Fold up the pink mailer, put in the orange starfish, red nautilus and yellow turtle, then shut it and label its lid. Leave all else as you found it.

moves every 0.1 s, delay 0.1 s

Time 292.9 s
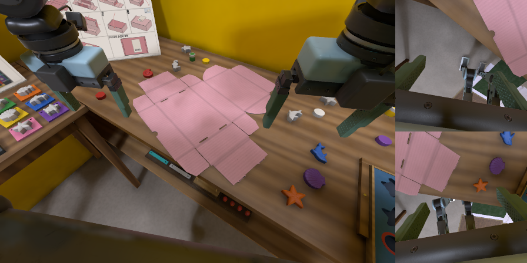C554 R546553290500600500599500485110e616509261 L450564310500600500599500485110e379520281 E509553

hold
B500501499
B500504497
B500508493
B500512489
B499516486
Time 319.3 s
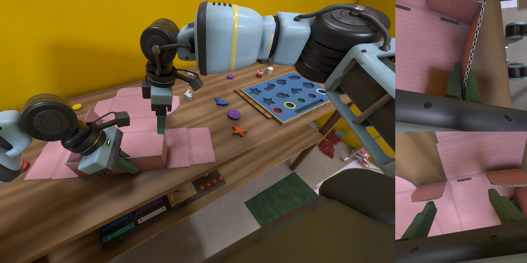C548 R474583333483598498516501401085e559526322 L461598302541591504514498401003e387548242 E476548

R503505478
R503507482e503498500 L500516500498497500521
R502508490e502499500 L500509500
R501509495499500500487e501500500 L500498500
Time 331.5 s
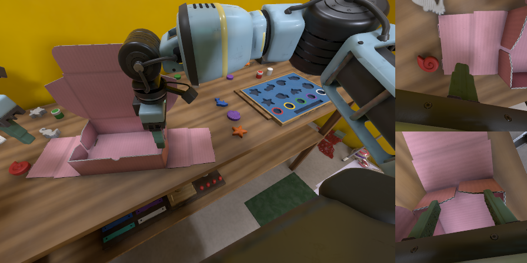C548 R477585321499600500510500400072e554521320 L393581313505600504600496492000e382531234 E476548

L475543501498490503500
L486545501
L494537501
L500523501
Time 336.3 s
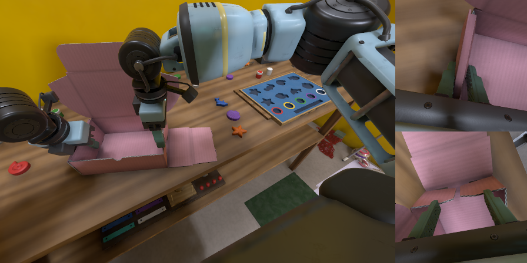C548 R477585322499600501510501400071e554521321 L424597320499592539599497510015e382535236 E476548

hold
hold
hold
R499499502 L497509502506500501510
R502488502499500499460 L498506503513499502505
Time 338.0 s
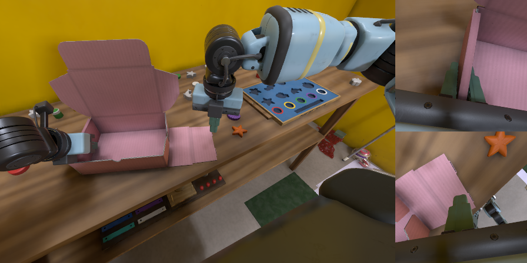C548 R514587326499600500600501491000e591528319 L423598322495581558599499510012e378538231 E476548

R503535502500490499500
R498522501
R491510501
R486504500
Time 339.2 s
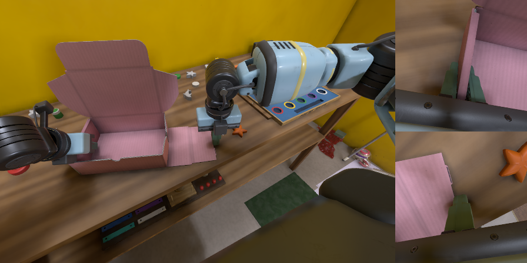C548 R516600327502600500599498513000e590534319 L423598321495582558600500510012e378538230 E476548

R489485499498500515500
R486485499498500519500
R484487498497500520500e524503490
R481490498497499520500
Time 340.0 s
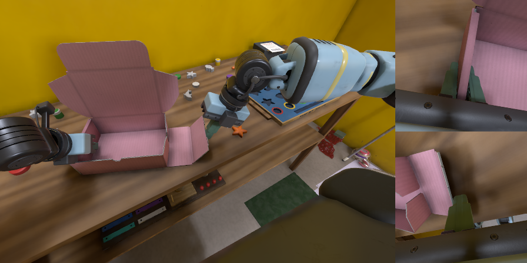C548 R507592326457590494589543512000e606539313 L423599322495581558600500510012e378538231 E476548

R479500498500500497500
R479485498500500492510
R474476497501500490508e461479515
R474475497501500488517e458474513
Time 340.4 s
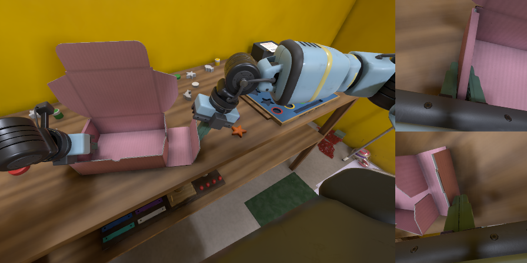C548 R500591325459591495590541512007e598538317 L422599321494581558600500510012e378538230 E476548

R477480498501500486500
R477484499502500486540
R477492499502500486500
R477495500502500486534
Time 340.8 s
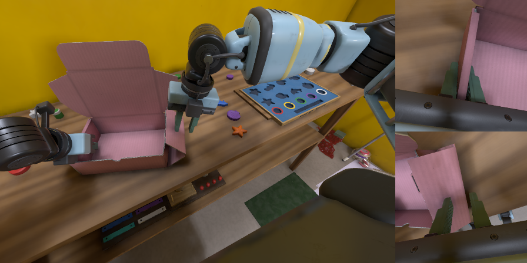C548 R491582324477597497596523513036e580528322 L423599322495581558600500510012e378538231 E476548

R476499501506501489500
R475502502510501492514
R479506503512501494500
R484511503513501495495
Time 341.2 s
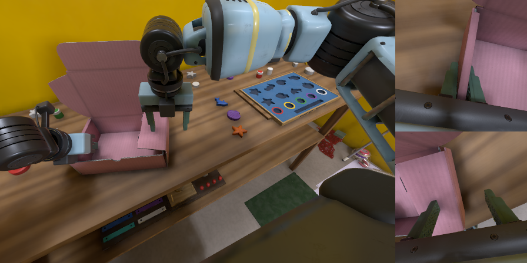C548 R481581323493600506599507514074e562523322 L423599322495582558600500510012e378538231 E476548

R485515503513500498500
R487518503511500500488
R490519503510500501500
R493519503510500501490e489500498
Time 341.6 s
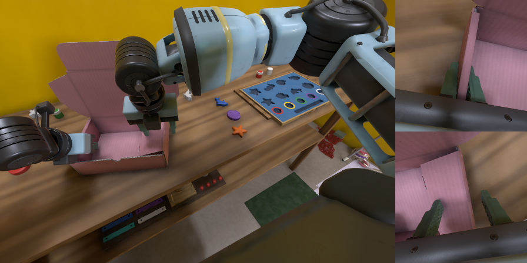C548 R475586324496597524599500514060e552522321 L423599322495581558600500510012e378538231 E476548

R497519503508500501500
R501519503507500501490
R505519503
R505518502501500500490
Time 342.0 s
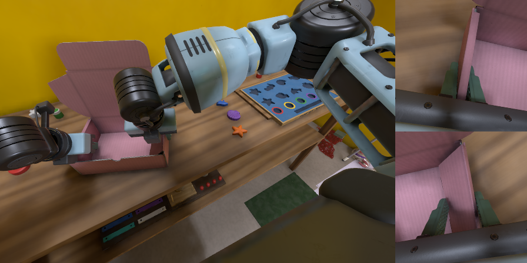C548 R474593325495593536599500513040e550523320 L423599322495582558600500510012e378538231 E476548

R506514503500500499488
R505510502
R504507502499500499471
hold
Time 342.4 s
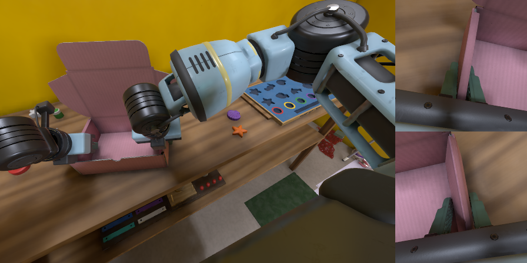C548 R476598325494592538599501514029e551525321 L423599322495581558600500510012e379538231 E476548

L497518501
hold
hold
hold
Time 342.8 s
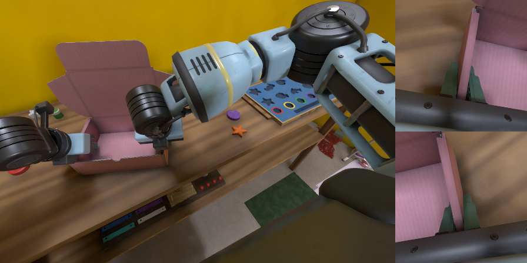C548 R477599325496592538599499512008e551526321 L423599321494581558599500510012e378538231 E476548

hold
hold
R497498503507499502510
R498495505514499503505
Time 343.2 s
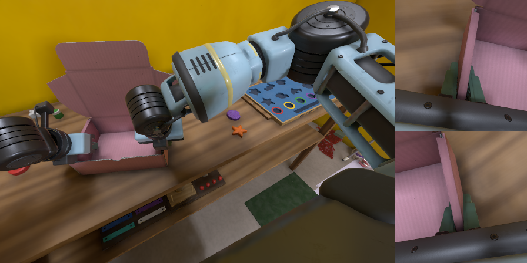C548 R477599325496592538599499512008e551526321 L423599321494581558599500510012e378538231 E476548

R498496506518499503500
R499499506516499502493
R500504505510500501500
R498510504
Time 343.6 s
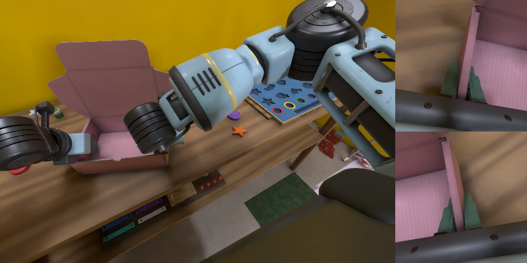C548 R477597327493582556599500513010e549524320 L423598321494581558599500510012e378538231 E476548

R499516503
R499520502503498500497
R500521502502498500505
R500522502502498500510
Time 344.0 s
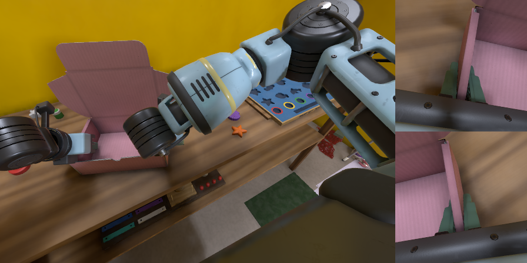C548 R477598327493581558599500512009e548524321 L422599322494581558599500510012e378538231 E476548

R500521502502498500503
hold
hold
hold
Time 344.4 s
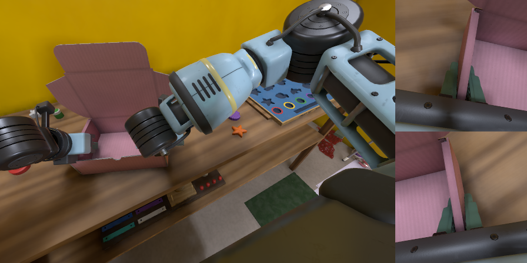C548 R477598327492582557599501512013e548525321 L423599322494581558599500510012e378538231 E476548

hold
R500507503505499499513 L498506501503500500513
R499494501 L499493500
R499478498505501500500e496483495 L500477498
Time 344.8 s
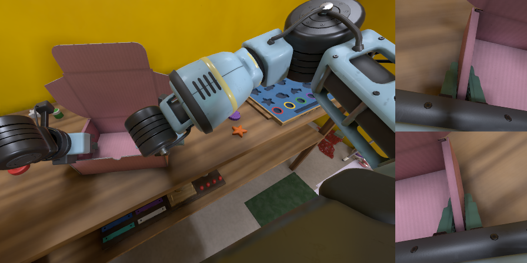C548 R477598326492582556599501513012e549524320 L423598321495582557599499510019e379537230 E476548

R499464494503503500500 L501463495503500501500
R501458491494503499500 L501459491494500500500e501474498
R504460492486501499500 L498460491486500499500
R517469500489500499500 L487468491488501499500
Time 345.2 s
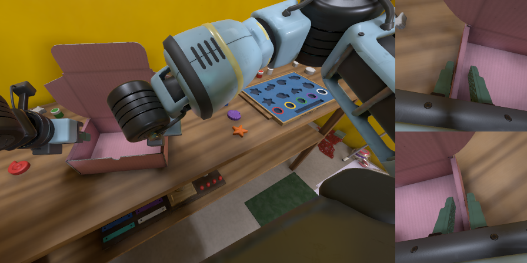C548 R477583324495585553600500510026e550517318 L423584318494584553599500510025e378532228 E476548

R532480506495500499540 L474480490494500499540
R542490509496499499540 L461491488494496498540e491495480
R547497510494498499538 L456497486490493497540
R549502512490497498500 L454501486486491496540
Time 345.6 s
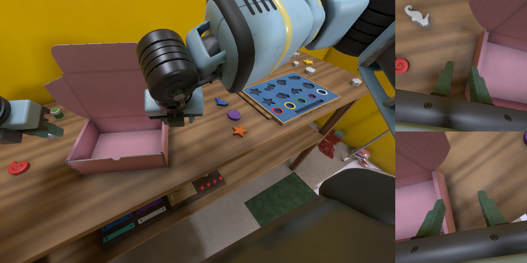C548 R492575326495590544599500511061e566512319 L410576314495591542599499513025e377525223 E476548

R549502512487496498500 L454503487484490496540
R549502511486495497500e553511491 L454506486483489495540
R549502511485495497500e548510488 L456509486482489495540
R549504511485495497500e542512487 L461519488482489496531
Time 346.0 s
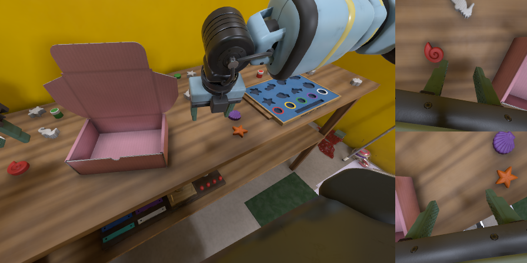C548 R513575331496596526598499518078e589517316 L391577307497598519596497529050e376526221 E476548

R548509511486495497500e538515487 L469527491484490497500
R543520510486495497500e529518490 L482520495490494498500
R535528508487495497500e518517494 L493508498
R521521504491497498500
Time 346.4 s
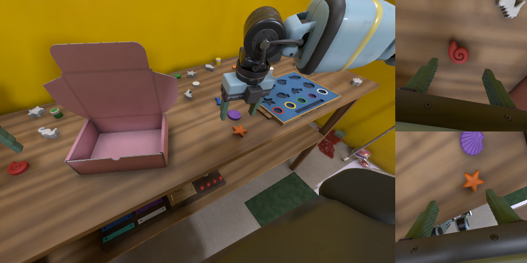C549 R532581335498600505597500525078e606523311 L380585304501600500592500540073e378529227 E476548

R507507501497499499500
R500500500
L500500500
hold
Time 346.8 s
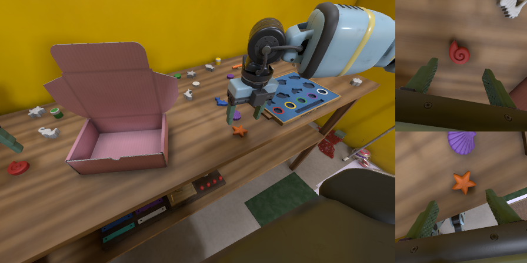C548 R535585336500600500596500527078e608526310 L380585304500600500592500540073e378529227 E476548

hold
hold
R501499499
hold
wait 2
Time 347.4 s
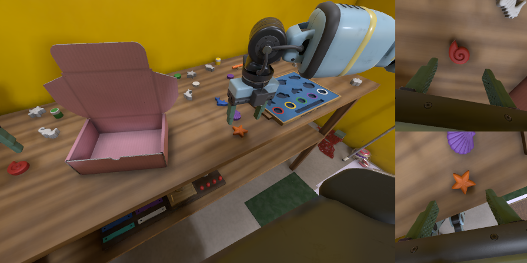C548 R536584336500600500596500527078e609526310 L380585304500600500592500540073e378529227 E476548

R502516501500500500495 L497516500500499500494
R503531503 L496531499
R503534503500500500495 L496534499e498512499
R501526501e499509502 L499526500500501500495
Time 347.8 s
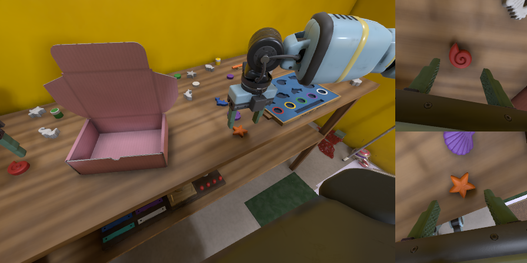C548 R536591336500600500596500527073e609529310 L379591304500600500591500540067e377532227 E476548

R500519499500500500495e497502502 L500518500
R499512500e497501502 L500511501501500500495
R500508500 L500509499
hold
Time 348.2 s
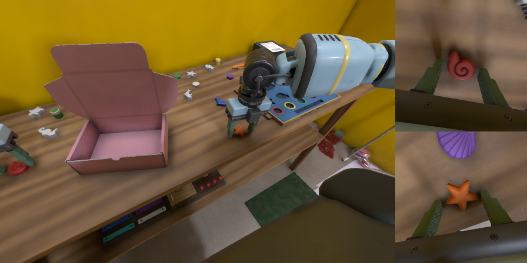C548 R536600336500600500596500527063e608532311 L378601304500600500592500540057e377534227 E476548

hold
R501500500500500500495 L500499500500500500495
R500500500
R500500500500500500495 L500500500500500500495
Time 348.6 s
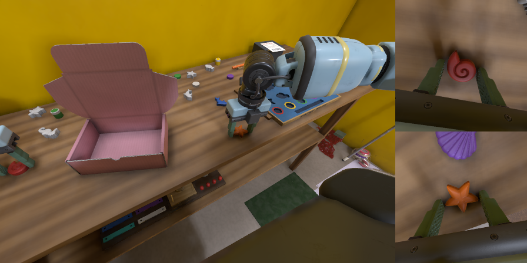C548 R537600337500600500596500527058e608532311 L378601304500600500592500540052e377534227 E476548

hold
R500500500500500500495 L500500500500500500495
hold
R500500500500500500495 L500500500500500500495
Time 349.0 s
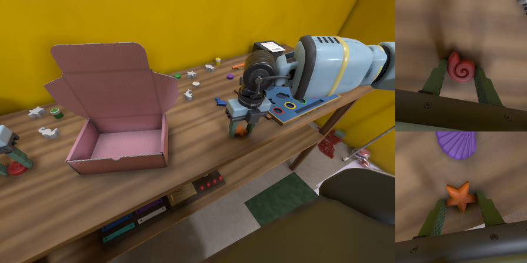C548 R537600337500600500596500527051e608532311 L378601304500600500592500540045e377534227 E476548

hold
R500500500500500500495 L500500500500500500495
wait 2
R500494500
R500486500
R500469500
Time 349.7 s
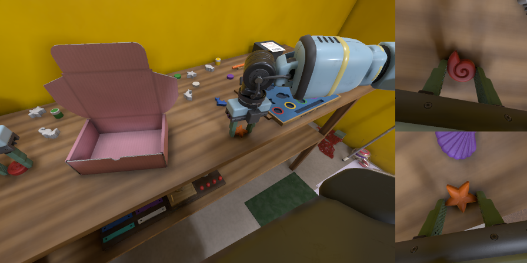C548 R537600337500600500596500527050e608532311 L378601304500600500592500540044e377534227 E476548

R497454499
R487451497500501500500
R474459495500503499500e478479508
R460475493500504499500e465479513
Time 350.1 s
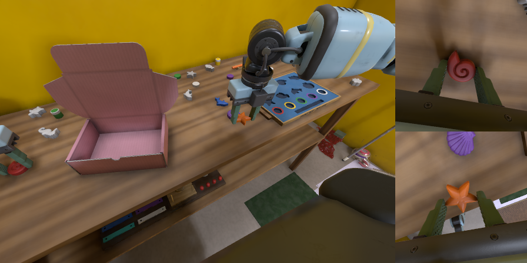C548 R534583336499600500596501526050e607526311 L378601304500600500592500540044e377534227 E476548

R450488491500504500500e457483515
R446496491500504501500
R446499491500505501500
R446500490500505500500
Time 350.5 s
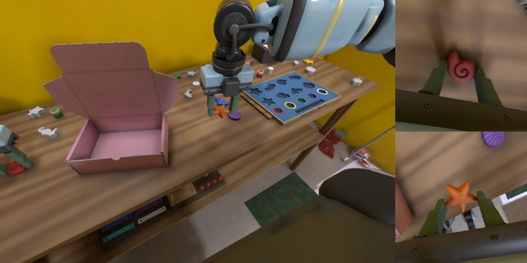C548 R515575333500600500598500520050e590519317 L379601304500600500592500540044e377534227 E476548

R446500490500505500500e448495507 L500499500
R446500490500505501500e449494503 L500495500
R446499491500504501500e450497500 L500489500
R446500491500503501500e448499497 L500483500500502500500
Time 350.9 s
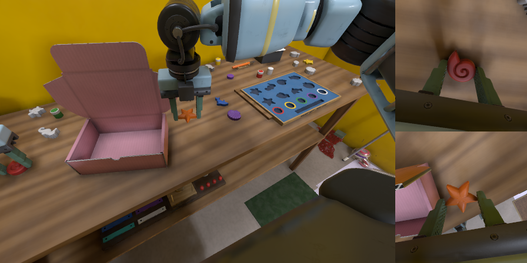C549 R492575328501600500599500513050e568517320 L379600304500600500592500540044e377534227 E476548

R447502491e448501494 L500481500499504500500
R449508492 L500479500500505500500
R454518494 L500479500500506500500
R470534498 L500480500500506500500
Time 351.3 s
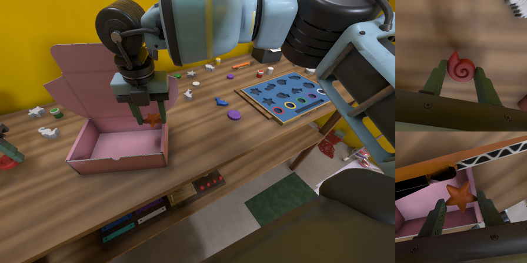C548 R469577324500600500600500510050e546517317 L378592304500600500593500536044e378531227 E476548

R487546503 L501480500500505500500
R497544504 L502480501500505500500
R500534502 L503480501499505500500
R501522501 L506481502500505500500
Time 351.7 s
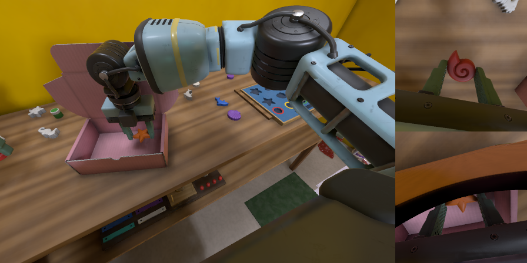C549 R460593324500600500599500510050e537527317 L379583304500600500596500528044e378528226 E476548

R501513500500500500513 L509483504500505500500
L513487506500505500500
R500499500 L515491508500505500500
R500487500 L517495508500506500500
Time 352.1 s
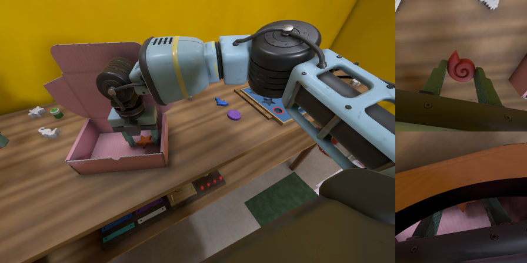C548 R461600324500600500599500510063e536531317 L382576306500600500598500521044e379525228 E476548

R500473500 L518497508500506500500
R500459500e502475496 L519498509500505500500
R500455500 L517499508500504500500
R500470499 L510500505500503500500
